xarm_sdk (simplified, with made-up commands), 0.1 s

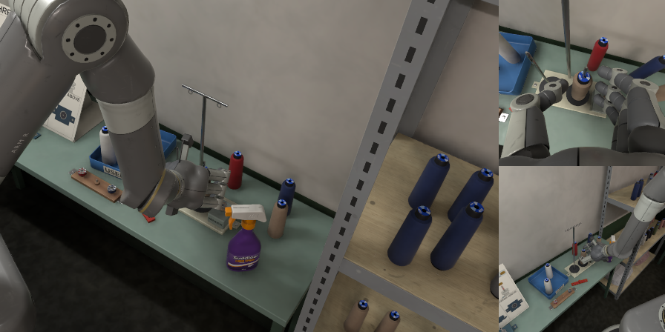R 590 103 797, 67 36 -64, 53 -85 8, 49, tips 0 -37 176, 30 36 178, 0 36 179, -30 35 178. Camera 129 -537 1642, 49 52 -70, 79 -60 10
arm.set_servo_cartesian([590.4, 103.3, 796.6, 173.2, -49.6, 37.2])
arm.set_gripper_position(275)
arm.move_thumb(0.0, -36.8, 175.9)
arm.move_index(30.3, 35.9, 178.0)
arm.move_middle(0.0, 35.8, 178.5)
arm.move_ring(-30.3, 35.4, 178.1)

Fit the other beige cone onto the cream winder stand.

arm.set_servo_cartesian([584.0, 99.7, 813.0, 173.2, -49.6, 37.4])
arm.move_thumb(0.0, -37.0, 175.8)
arm.move_index(30.3, 35.8, 178.0)
arm.move_middle(0.0, 35.5, 178.4)
